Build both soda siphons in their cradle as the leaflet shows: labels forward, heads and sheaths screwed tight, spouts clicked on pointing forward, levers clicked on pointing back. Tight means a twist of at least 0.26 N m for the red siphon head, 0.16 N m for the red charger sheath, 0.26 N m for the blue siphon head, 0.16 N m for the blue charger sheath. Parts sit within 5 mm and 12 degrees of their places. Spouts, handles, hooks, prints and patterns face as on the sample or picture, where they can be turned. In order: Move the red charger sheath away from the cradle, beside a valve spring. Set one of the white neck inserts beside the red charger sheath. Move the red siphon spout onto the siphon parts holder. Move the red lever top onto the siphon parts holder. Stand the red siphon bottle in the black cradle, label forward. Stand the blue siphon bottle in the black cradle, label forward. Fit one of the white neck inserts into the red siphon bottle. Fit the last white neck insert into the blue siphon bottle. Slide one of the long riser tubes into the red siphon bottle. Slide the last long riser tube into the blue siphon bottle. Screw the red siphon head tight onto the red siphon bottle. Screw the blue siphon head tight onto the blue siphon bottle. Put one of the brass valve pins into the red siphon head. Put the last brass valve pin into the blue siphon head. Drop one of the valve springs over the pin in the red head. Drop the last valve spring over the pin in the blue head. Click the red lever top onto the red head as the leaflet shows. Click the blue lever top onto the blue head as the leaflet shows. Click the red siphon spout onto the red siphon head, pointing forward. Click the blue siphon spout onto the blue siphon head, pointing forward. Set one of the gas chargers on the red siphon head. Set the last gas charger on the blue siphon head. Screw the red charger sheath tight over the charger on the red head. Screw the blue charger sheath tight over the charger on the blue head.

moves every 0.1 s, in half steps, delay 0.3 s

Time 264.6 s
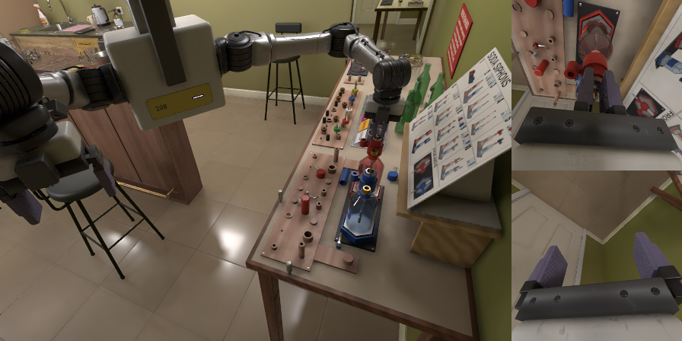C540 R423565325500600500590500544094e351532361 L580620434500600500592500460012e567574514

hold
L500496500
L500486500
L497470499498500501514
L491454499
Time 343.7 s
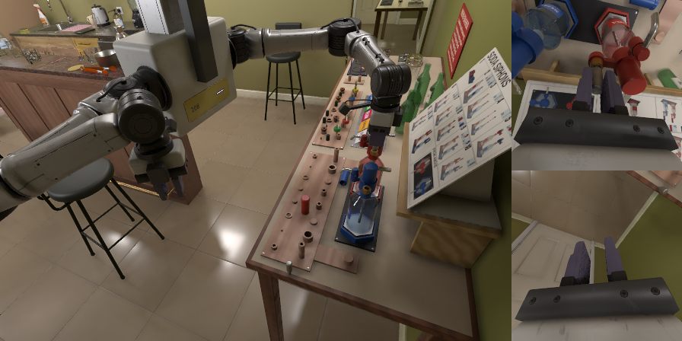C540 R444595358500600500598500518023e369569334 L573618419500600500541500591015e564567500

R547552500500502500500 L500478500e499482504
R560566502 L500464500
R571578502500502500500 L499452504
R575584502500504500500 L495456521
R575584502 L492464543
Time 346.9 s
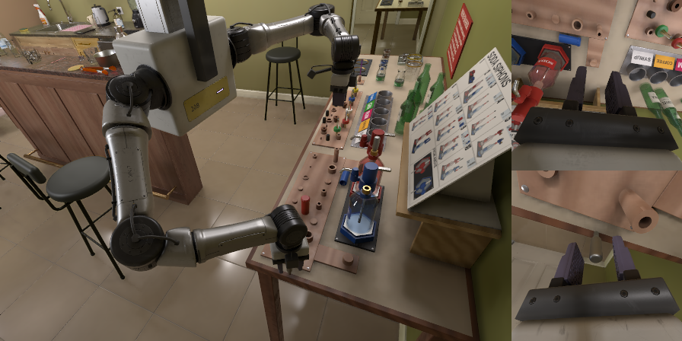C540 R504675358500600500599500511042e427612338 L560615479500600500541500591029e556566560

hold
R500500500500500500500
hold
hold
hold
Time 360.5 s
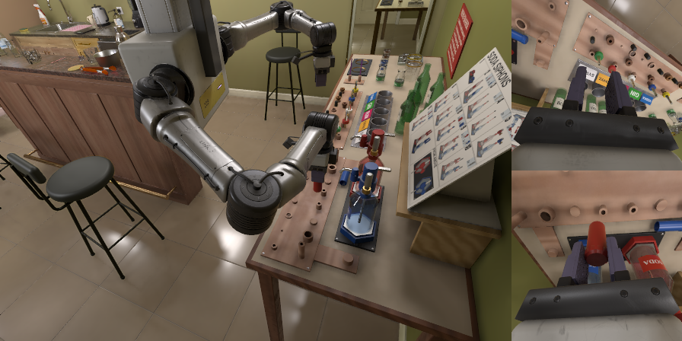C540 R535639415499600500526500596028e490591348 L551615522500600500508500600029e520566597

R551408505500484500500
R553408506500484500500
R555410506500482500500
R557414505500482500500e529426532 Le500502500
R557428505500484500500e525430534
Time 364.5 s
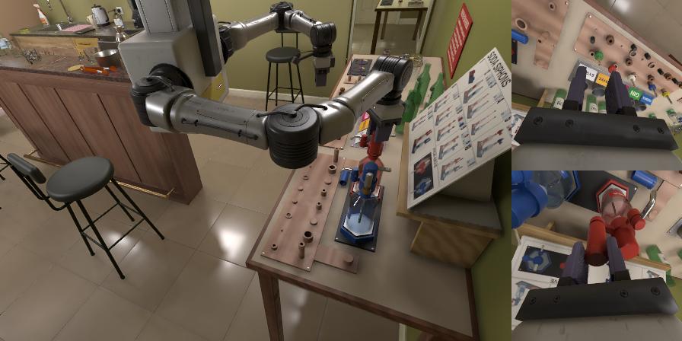C540 R573613419500600499489501599028e509573369 L551615522500600500508500600029e520567597

R500506500499578498500
R500506500499600498500
R501506502501608497500
R501506502501610497500
R501506502501610497500
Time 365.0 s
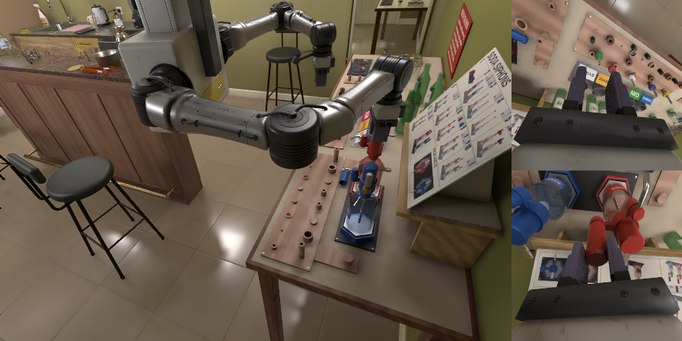C540 R573613418500600499532501595028e509573369 L551615522500600500508500600029e520567597

R501506502501610497500
R501506502501612496500
R501504502499612496500
R501504502499610496500
R503504501499610496500
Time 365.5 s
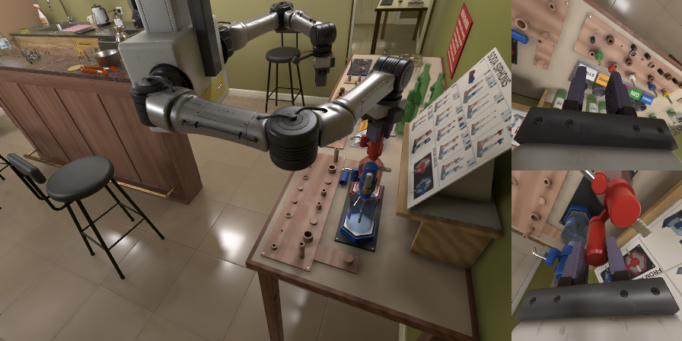C540 R573613418499600499598501521028e509575369 L551615522500600500508500600029e520567597

R503504501499610496500
R503504501498612494500
R503504501496612495500
R502504499497612497500
R502504499497610497500
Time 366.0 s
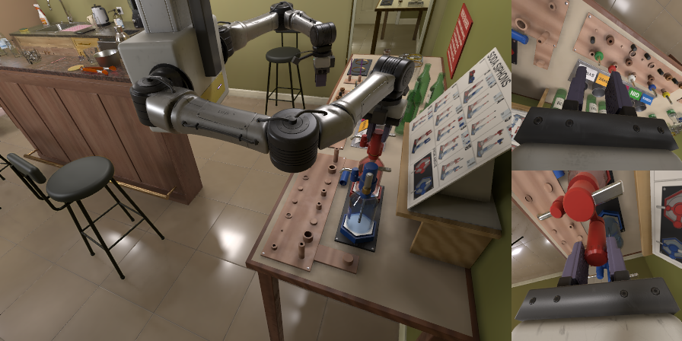C540 R573613419499600500569501427028e509576369 L551615522500600500508500600029e520567597

R502504499497610497500
R502504499497610497500
R502504499495612498500
R500504500496612499500
R500504500497612499500
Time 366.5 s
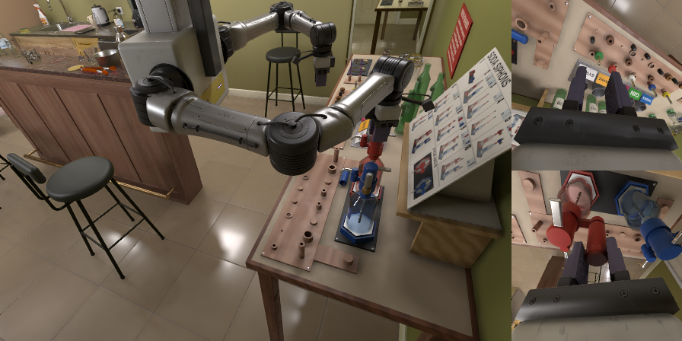C540 R573613419500600501483501402028e509578369 L551615522500600500508500600029e520567597

R499504498497610499500
R500504500498610501500
R500504500498612501500
R500504500498608501500
R498502501500588500500
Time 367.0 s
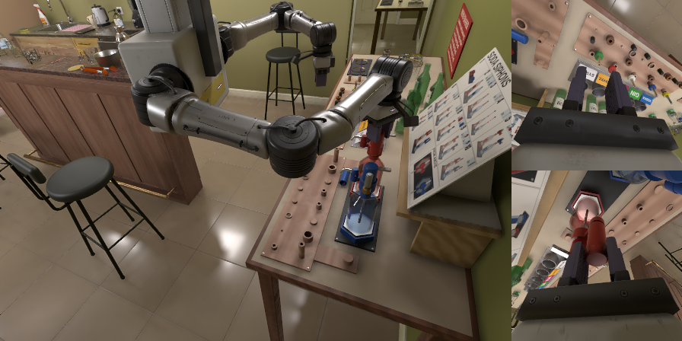C540 R573613419501600500407501464028e509580370 L551615522500600500508500600029e520567597

R498502501500564500510
R498502501500534500500
R500502500500512500500
hold
hold
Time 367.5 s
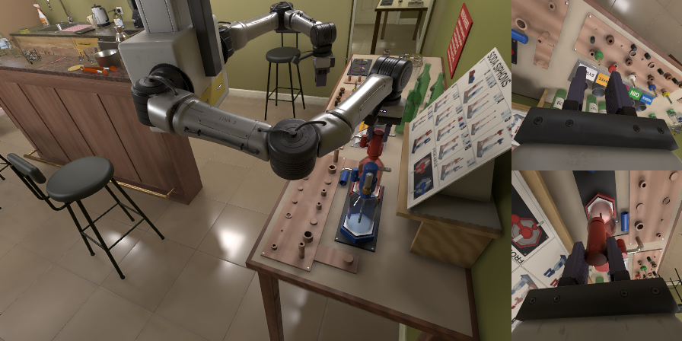C540 R573613419501600499414501551028e509582371 L551615522500600500508500600029e520567597

hold
R500500500503496501500
R500500500503476501500
R500500500501452502500
R500500500500424500500
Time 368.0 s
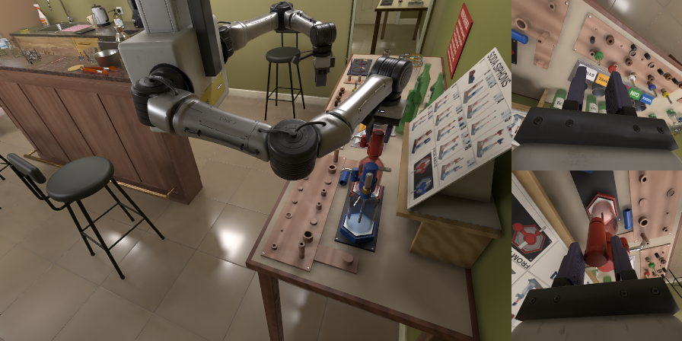C540 R573613419501600499415501553038e509582371 L551615522500600500508500600029e520567597

R500500500500402500500
R500498500500394500500
R500500500500392500500
R500500500500392500500
R500500500499390498500
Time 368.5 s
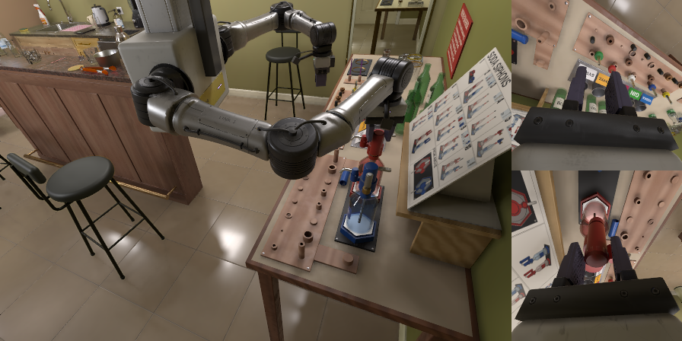C540 R573614419500600500400500501038e509581370 L551615522500600500508500600029e520567597

R500500500499390498500
R498500501500390500500
R500500500500390500500
R500500500500392500500
R500500500500392500500
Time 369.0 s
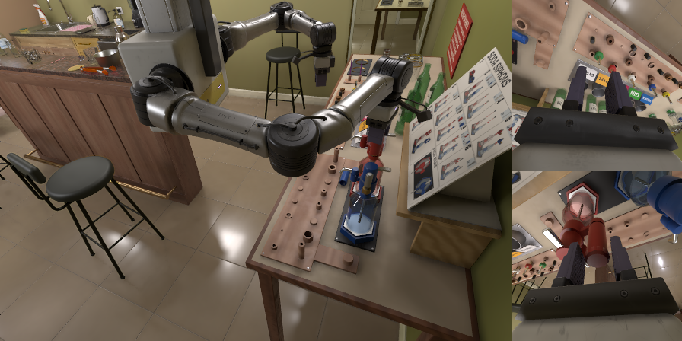C540 R573613419500600500457500410038e509578369 L551615522500600500508500600029e520567597

R500500500500392500500
R500500500500390500500
R500500500500390500500
R500500500500392500500
R500500500500392500500
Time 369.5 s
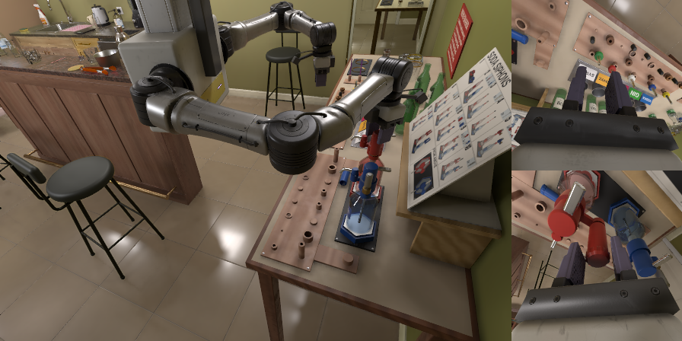C540 R573613419500600500546500411038e509577369 L551615522500600500508500600029e520567597

R500500500500392500500
R500500500500390500500
R500500500500390500500
R500500500500390500500
R500500500500392500500
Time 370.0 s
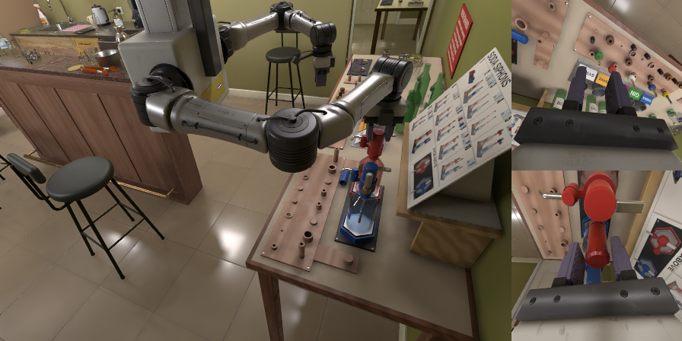C540 R573613419500600500600500493038e509575369 L551615522500600500508500600029e520567597

R500500500500392500500
R500500500500392500500
R500500500500390500500
R500500500500390500500
R500500500500394500500
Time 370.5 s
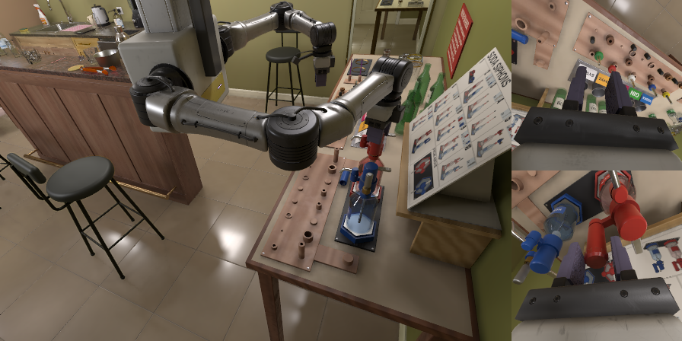C540 R573613419500600500549500587038e509573369 L551615522500600500508500600029e520567597

R500500500500414500500
R500500500500438500500
R500500500500468500500
R500500500500490500500
hold
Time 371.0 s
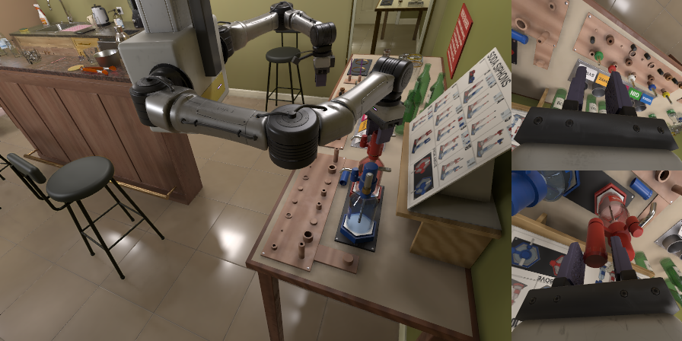C540 R573614419500600500461500592038e509573369 L551615522500600500508500600029e520567597

R500500500500500500484
hold
hold
hold
R500500500
hold
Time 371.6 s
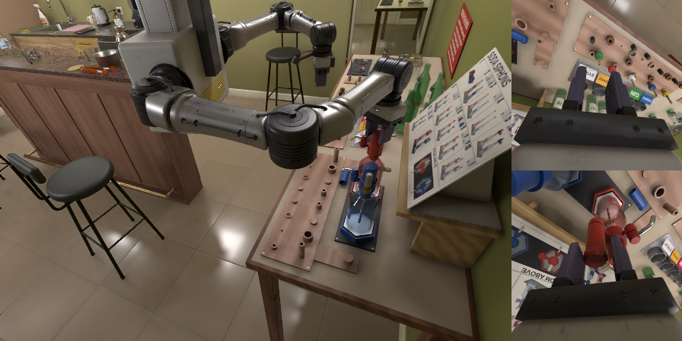C540 R573614419500600500452500588034e509573369 L551615522500600500508500600029e520567597

hold
hold
hold
hold
hold
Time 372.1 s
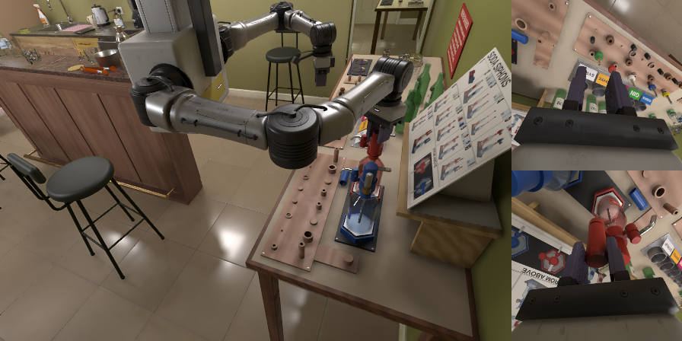C540 R573614419500600500452500588028e509573369 L551615522500600500508500600029e520567597

hold
hold
hold
hold
hold
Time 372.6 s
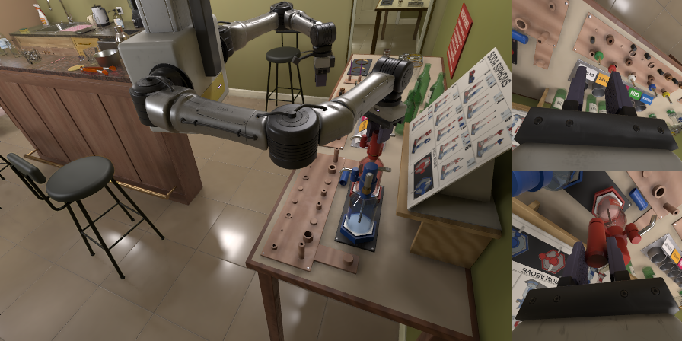C540 R573614419500600500452500588028e509573369 L551615522500600500508500600029e520567597

R500500500500522500500
R500500500500550500500
R500500500500578500500
R500500500500598500500
R500500500500606500500
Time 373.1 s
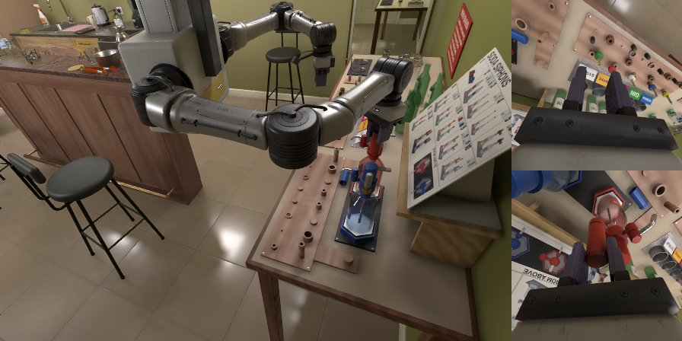C540 R573614419500600500458500591028e509573369 L551615522500600500508500600029e520567597

R500500500500608500500
R500500500500610500500
R500500500500610500500
R500500500500610500500
R500500500500608500500
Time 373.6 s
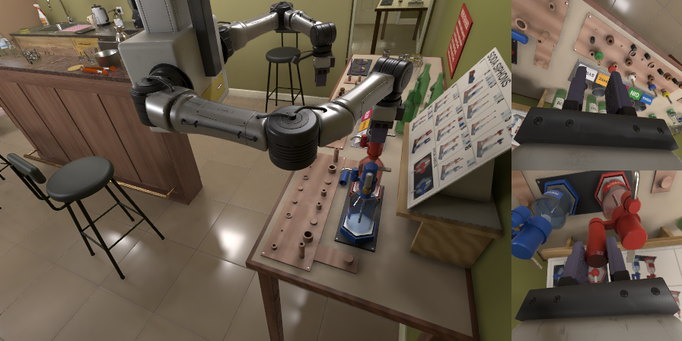C540 R573614419500600500544500590028e509574368 L551615522500600500508500600029e520567597

R500500500500610500500
R501500502501610502500
R501500502501610502500
R500500500500608500500
R500502500502608499500e501516502
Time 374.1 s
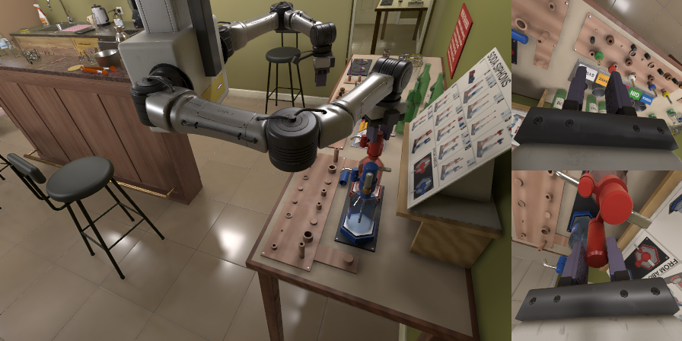C540 R573614419501600500600499509028e509575369 L551615522500600500508500600029e520567597

R500502500502610499500
R501500502500610500500
R501500502502610499500
R500502500502608499500
R500502500502608499500
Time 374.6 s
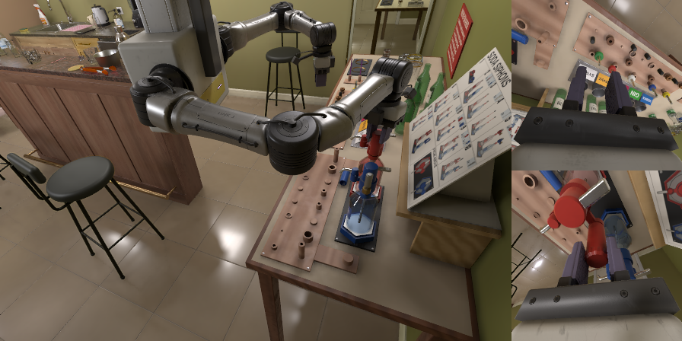C540 R573614419500600500550500413028e509577369 L551615522500600500508500600029e520567597

R503502501502610499500
R503502501502610499500
R501502502502608499500
R501502502501610497500
R501502502501610497500
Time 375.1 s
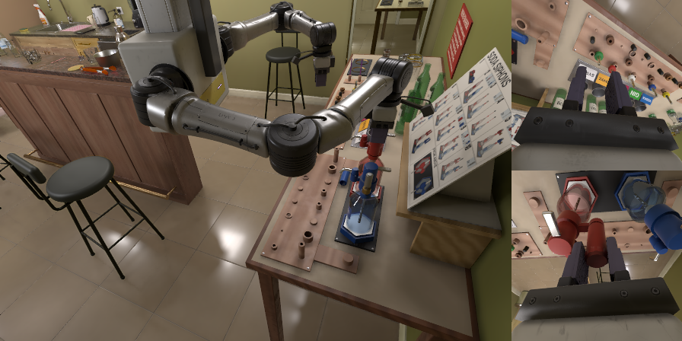C540 R573614419500600500461500408028e509579370 L551615522500600500508500600029e520567597

R503502501501608497500
R503502501499608498500
R500502500499606498500
R500502500501588497500
R500502500499562498510
